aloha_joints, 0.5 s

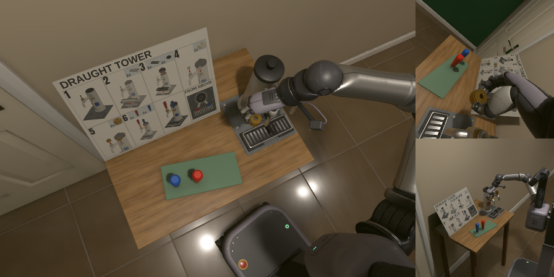R joints 130 44 74 98 -57 -61 -6, 485 -37 1033, 0 0 -100, 55 84 0, 25, tips 13 20 104, 21 58 105, 5 57 105, -8 36 47. Torso joints 647. Base. Camera 371 255 1668, 21 -24 -95, -60 -80 7
[2.263, 0.771, 1.285, 1.711, -1.004, -1.070, -0.096, 0.31, 0.013, 0.020, 0.104, 0.021, 0.058, 0.105, 0.005, 0.057, 0.105, -0.008, 0.036, 0.047, 0.647, 0.000, 0.000, 0.000]

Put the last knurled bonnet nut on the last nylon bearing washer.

[2.173, 0.740, 1.419, 1.340, -0.752, -1.434, -0.712, 0.12, 0.014, 0.032, 0.101, 0.019, 0.051, 0.104, 0.005, 0.052, 0.103, -0.008, 0.037, 0.046, 0.647, 0.000, 0.000, 0.000]
